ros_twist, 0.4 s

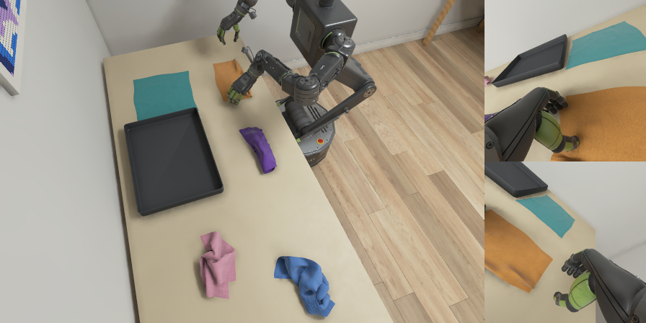R 419 -172 884, 3 1 -100, 100 -1 3, 43, tips 15 17 124, 21 76 125, 4 76 125, -12 76 122, -28 78 109. L 477 115 796, 11 -19 -98, -92 -38 -3, 63, tips 16 -7 124, 21 -83 125, 4 -87 125, -12 -83 121, -28 -86 110. Base. Camera 788 1081 1835, -17 -49 -85, -95 33 0

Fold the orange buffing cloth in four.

right_twist: {linear: {x: 0.000, y: 0.000, z: 0.000}, angular: {x: 0.00, y: 0.00, z: 0.00}}
right_gripper: {position: 0.044}
right_thumb: {thumb_x: 0.000, thumb_y: 0.000, thumb_z: 0.000}
right_index: {index_x: 0.000, index_y: 0.000, index_z: 0.000}
right_middle: {middle_x: 0.000, middle_y: 0.000, middle_z: 0.000}
right_ring: {ring_x: 0.000, ring_y: 0.000, ring_z: 0.000}
right_little: {little_x: 0.000, little_y: 0.000, little_z: 0.000}
left_twist: {linear: {x: -0.012, y: 0.001, z: -0.001}, angular: {x: -0.02, y: -0.01, z: -0.17}}
left_gripper: {position: 0.079}
left_thumb: {thumb_x: 0.000, thumb_y: 0.011, thumb_z: -0.002}
left_index: {index_x: 0.000, index_y: -0.011, index_z: 0.000}
left_middle: {middle_x: 0.003, middle_y: -0.012, middle_z: -0.001}
left_ring: {ring_x: 0.000, ring_y: -0.012, ring_z: 0.000}
left_little: {little_x: 0.002, little_y: -0.012, little_z: -0.003}
cmd_vel: {linear: {x: 0.000, y: 0.000}, angular: {z: 0.000}}
